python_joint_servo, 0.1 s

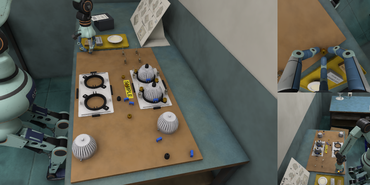R joints -30 20 119 -9 33 -68, 335 208 35, -1 -1 -100, -28 96 0, 26, tips 0 -21 147, 19 10 146, -18 11 146. Torso joints 206. Base. Camera 377 -807 637, 19 70 -69, 98 -22 4
arm.servo_j([-0.524, 0.346, 2.080, -0.163, 0.578, -1.195])
arm.gripper.move(0.026)
arm.move_thumb(0.000, -0.021, 0.147)
arm.move_index(0.019, 0.010, 0.146)
arm.move_middle(-0.018, 0.011, 0.146)
torso.move(0.206)
base.move(0.000, 0.000, 0.000)

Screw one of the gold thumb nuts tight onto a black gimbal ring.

arm.servo_j([-0.523, 0.356, 2.082, -0.167, 0.564, -1.193])
arm.gripper.move(0.027)
arm.move_index(0.018, 0.011, 0.147)
arm.move_middle(-0.018, 0.011, 0.147)
